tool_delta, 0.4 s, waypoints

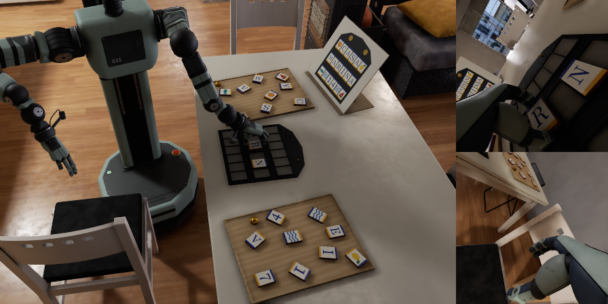R -537 1039 912, 0 100 0, 68 0 -73, 66, tips 13 0 105, 20 79 105, 5 79 105, -8 34 56. L 110 1140 1118, 7 99 9, -99 9 -14, 51, tips 13 -7 105, 20 -71 106, 5 -71 106, -8 -36 47. Base. Camera 1170, 0 73 69, 100 0 0

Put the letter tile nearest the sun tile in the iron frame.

R500500500500500500501t500500500i500501500m500500500r500500500 L502502505500500500485t501486499i499506500m500509499r500501501 B500500500
